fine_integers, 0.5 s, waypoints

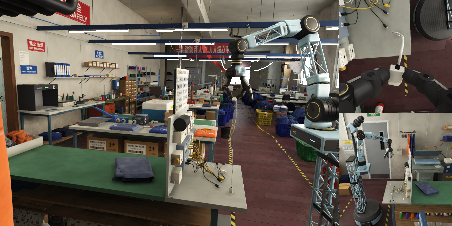R 565 1 593, -1 -3 -100, -95 31 0, 17, tips 0 -20 176, 30 94 176, 0 20 177, -30 95 176. Base. Camera 876 1412 702, 4 -99 -15, -100 -5 3
56465,119,59346,18369,-25187,292,1677,0,-1993,17580,3034,9378,17642,0,2014,17684,-3034,9494,17636,0,0,0

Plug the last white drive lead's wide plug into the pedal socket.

55623,-2025,63580,17849,-25592,176,168,0,-1026,17197,3034,9348,17653,0,661,17243,-3034,9531,17601,-19,0,0
